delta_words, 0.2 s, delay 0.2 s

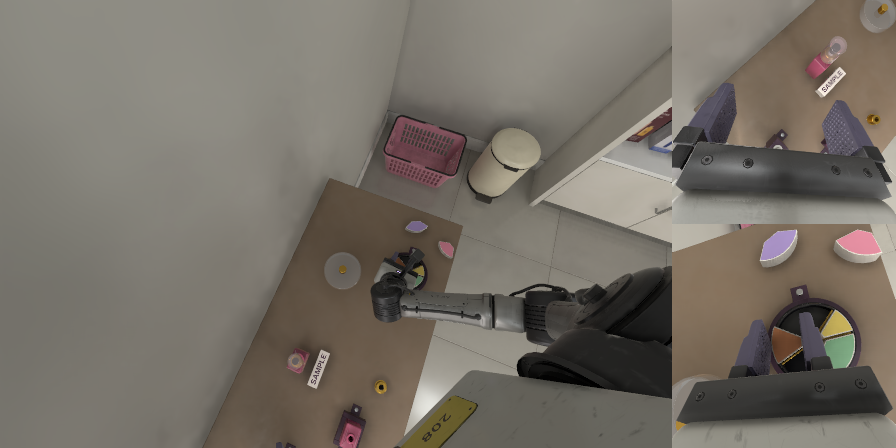R 181 872 225, 36 63 69, 89 0 -46, 33. L -153 716 -196, -19 67 72, 97 0 26, 94. Base. Head -39 69. Camera 933, 0 93 36, 100 0 0

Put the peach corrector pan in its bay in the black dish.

R left 1 down 12 close 5 L right 0 B500500500 E501500
